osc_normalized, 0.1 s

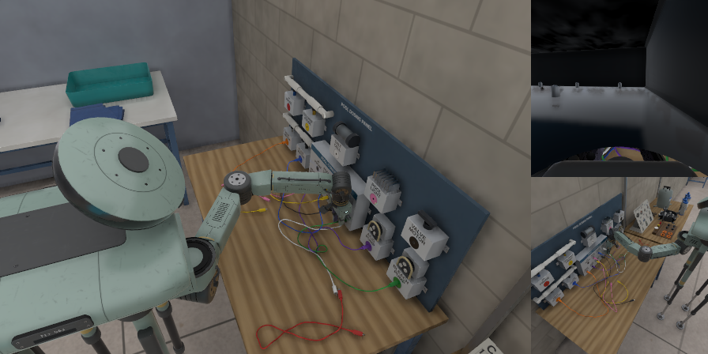R 837 210 66, 22 16 -96, 0 -99 -16, 12. Base. Camera 217 -578 1072, 27 72 -63, 94 -35 0

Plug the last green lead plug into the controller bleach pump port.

[0.000, 0.000, 0.000, -0.005, -0.002, -0.001, 0.51, 0.000, 0.000, 0.000]
